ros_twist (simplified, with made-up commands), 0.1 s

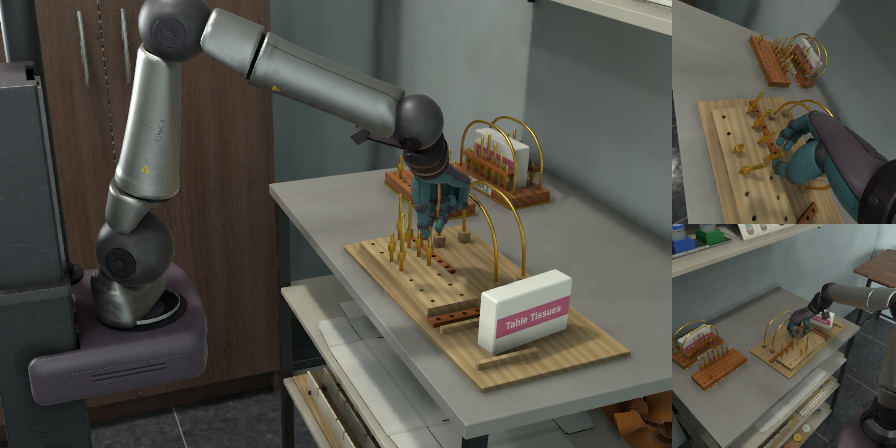R 515 -70 95, 0 0 -100, 73 68 0, 21, tips 15 29 124, 24 65 125, 6 65 126, -10 40 66, -21 39 60. Base. Camera -50 -1225 668, 30 86 -41, 94 -33 0

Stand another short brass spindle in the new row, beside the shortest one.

twist: {linear: {x: -0.001, y: 0.001, z: -0.045}, angular: {x: 0.00, y: 0.00, z: 0.00}}
gripper: {position: 0.011}
thumb: {thumb_x: 0.000, thumb_y: 0.000, thumb_z: 0.000}
index: {index_x: 0.000, index_y: 0.000, index_z: 0.000}
middle: {middle_x: 0.000, middle_y: 0.000, middle_z: 0.000}
ring: {ring_x: 0.000, ring_y: 0.000, ring_z: 0.000}
little: {little_x: 0.000, little_y: 0.000, little_z: 0.000}
cmd_vel: {linear: {x: 0.000, y: 0.000}, angular: {z: 0.00}}
